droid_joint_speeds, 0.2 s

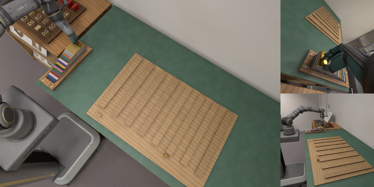R joints -48 55 -53 63 7 91 110, 527 74 945, 0 0 -100, -27 -96 0, 11, tips 6 25 104, 19 49 105, 3 49 105. Torso joints 511. Base. Camera 246 -505 1702, 30 17 -94, 58 -81 4

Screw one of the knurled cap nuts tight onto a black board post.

[-0.62, -0.65, -0.11, 1.16, -0.50, -1.42, -1.09, 0.77, 0.008, -0.017, 0.001, 0.000, 0.029, 0.001, 0.000, 0.020, 0.000, -0.002, 0.000, 0.000, 0.00]
